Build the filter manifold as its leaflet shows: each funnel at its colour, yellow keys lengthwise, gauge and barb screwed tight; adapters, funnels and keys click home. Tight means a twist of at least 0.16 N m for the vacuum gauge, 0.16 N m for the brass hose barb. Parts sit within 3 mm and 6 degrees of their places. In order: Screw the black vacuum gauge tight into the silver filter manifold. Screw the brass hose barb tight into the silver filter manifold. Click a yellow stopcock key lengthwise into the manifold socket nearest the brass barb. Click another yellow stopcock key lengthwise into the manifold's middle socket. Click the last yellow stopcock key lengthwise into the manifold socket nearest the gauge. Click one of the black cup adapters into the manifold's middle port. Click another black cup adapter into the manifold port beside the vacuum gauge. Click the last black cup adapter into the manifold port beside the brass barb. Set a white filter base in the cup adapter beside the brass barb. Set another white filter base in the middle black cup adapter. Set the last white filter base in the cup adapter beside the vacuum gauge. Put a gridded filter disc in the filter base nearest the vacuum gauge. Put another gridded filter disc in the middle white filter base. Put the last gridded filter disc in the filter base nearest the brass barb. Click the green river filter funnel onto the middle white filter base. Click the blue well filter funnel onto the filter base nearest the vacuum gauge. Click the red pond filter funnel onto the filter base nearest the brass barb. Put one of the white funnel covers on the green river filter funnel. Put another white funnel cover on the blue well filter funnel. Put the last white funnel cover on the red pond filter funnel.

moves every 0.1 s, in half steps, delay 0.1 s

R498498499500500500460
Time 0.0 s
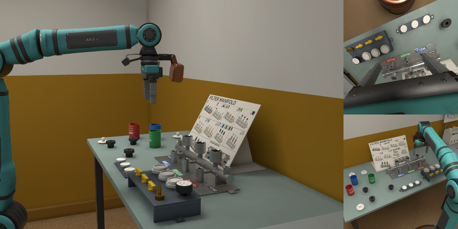C510 R481539565500600500476500597110

R504504484500494500460
R513514459500486500464
R524530431500478500500
R534544409500470500500
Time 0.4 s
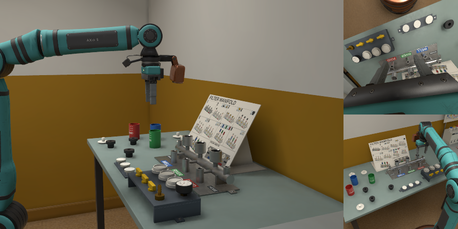C510 R484541559500600500470500595067

R538554398500466500500
R541558392500464500500
R539560391498464499500
R539560391498464499500
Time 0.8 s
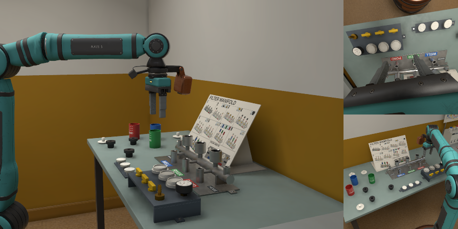C510 R491551541500600501450499587067

R539560391498462499500
R541560392500462500500
R541558392500464500500
R539558391498464499500
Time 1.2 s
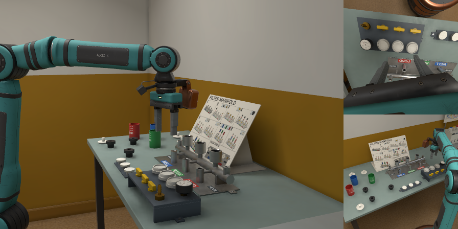C510 R499564519499600501430499571067

R539558391498464499500
R539560391498464499500
R538560398498466499500
R536558406498468499500
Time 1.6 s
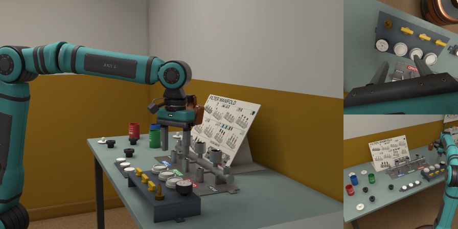C510 R506573502500600500417499556067

R528552424498474499500
R519548444500480500500
R510534469
R503518486
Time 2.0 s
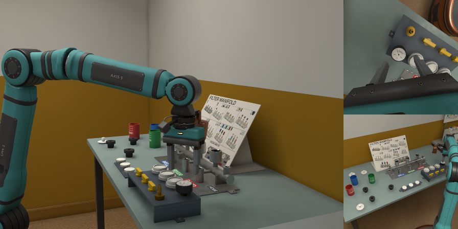C510 R510583491500600501410499545067

R499504497498498499500
hold
R498496504
hold
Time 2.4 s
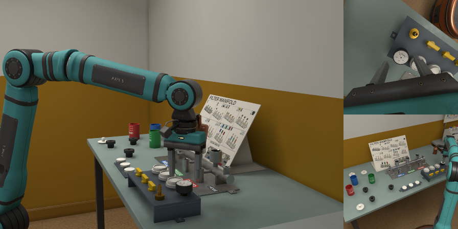C510 R510583491500600500410500544067

hold
hold
R496494503
hold
R496494503
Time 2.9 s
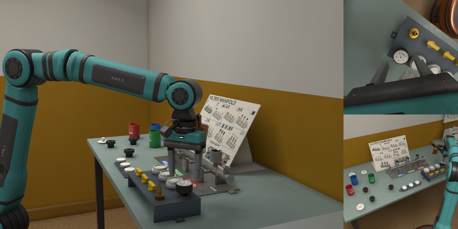C510 R510583491500600500410500544067

hold
hold
R497518501
R496538500
R496550500
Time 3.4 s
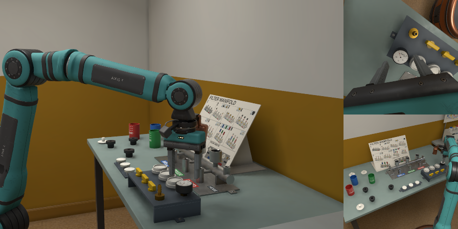C510 R510587491500600500410500544067

R496542500
R497524501
hold
hold
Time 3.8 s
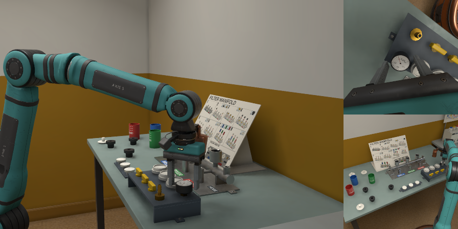C510 R510592491500600500410500544067

hold
R499498502500502500478
hold
hold
R497496501500500500494
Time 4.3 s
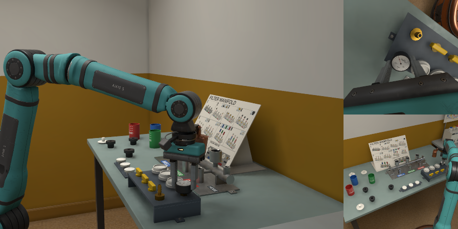C510 R510592491500600500410500545049

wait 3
R497466505
R497436510
R496420532
R498426558
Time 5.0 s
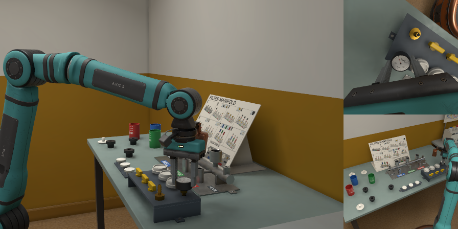C510 R510586492500600500410500544049

R498450595
R501466619
R499480634
R499484639
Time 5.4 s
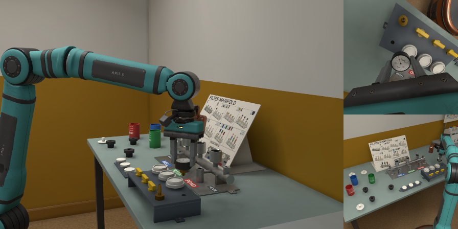C510 R510578508500600499410500545049

R498486640
R498488640
R498486640
R498486640
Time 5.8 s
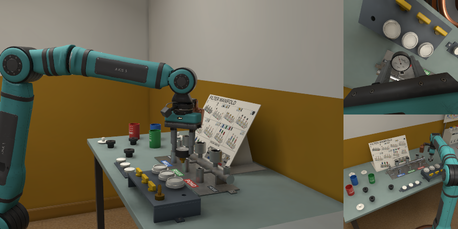C510 R510576532500600499410500544049

R498486640
R498486640
R499486639
R499486639
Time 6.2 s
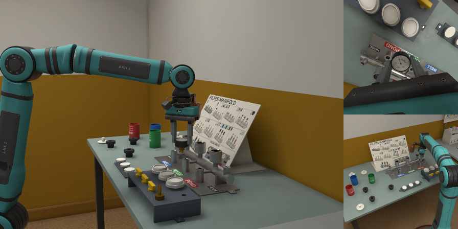C510 R510573557500600499410500545049

R501486640
R500486641
R500486641
R499486639
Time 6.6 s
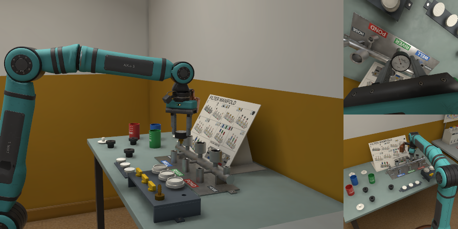C510 R510571581500600499410500545049

R499486639
R499488639
R499494639
R500502637
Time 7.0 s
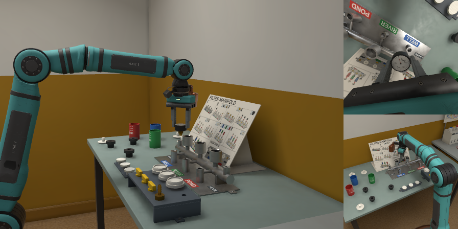C510 R511570605500600499410500544049

R500524625
R500542607
R498554574
R499552543
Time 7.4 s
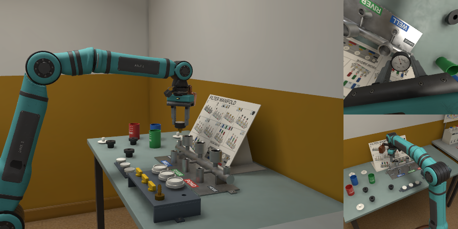C510 R511574627500600499410500545049

R498534517
R500516504
hold
R499498497
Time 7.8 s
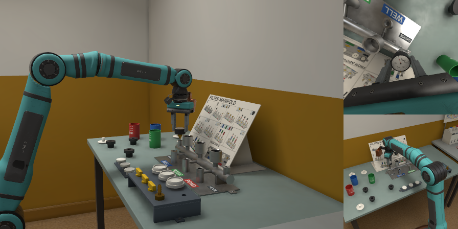C510 R511580631500600500410500544049

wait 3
R499498497
R498498495
hold
hold
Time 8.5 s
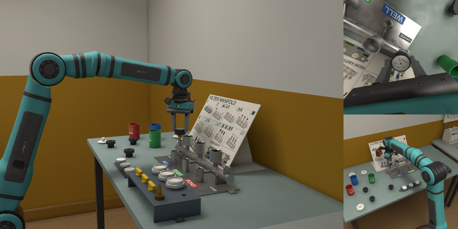C510 R511581631500600500410500544049

hold
R499498497
R501500498
R501502498
R501506498
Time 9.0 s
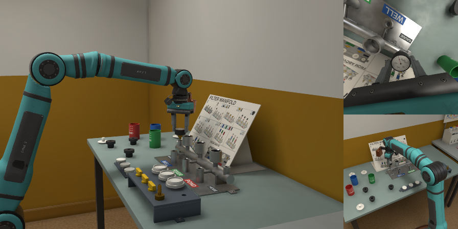C510 R511581630500600500410500544049

R499508497
R499510497
R498510499
R498510499
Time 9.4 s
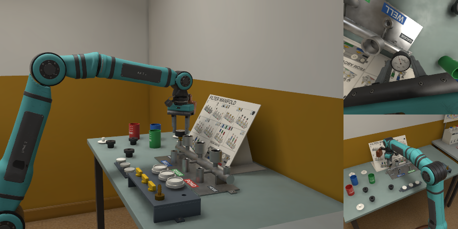C510 R511583630500600500410500544049

R499496497
hold
hold
hold
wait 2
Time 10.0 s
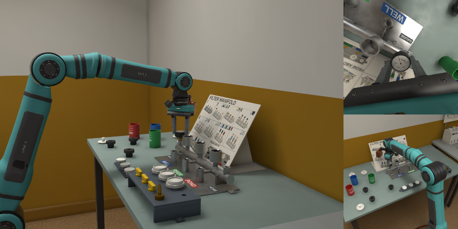C510 R511583630500600500410500544049

hold
R498496499
R498498499499500497500
R498502499
R498506499
